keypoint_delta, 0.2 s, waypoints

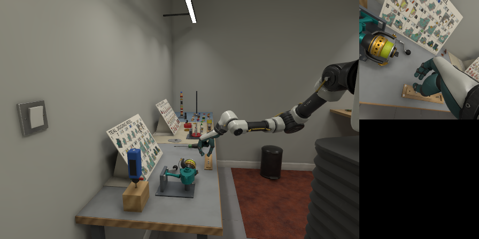R 128 410 1030, -7 100 0, -93 -6 36, 15, tips 15 32 124, 24 62 125, 6 62 125, -10 40 66, -21 39 59. Base. Camera 1300, 0 21 98, 100 2 0

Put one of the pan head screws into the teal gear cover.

R525514532492500505515502497t500505498i499497499m500497499r500500499l500499500 B500500500
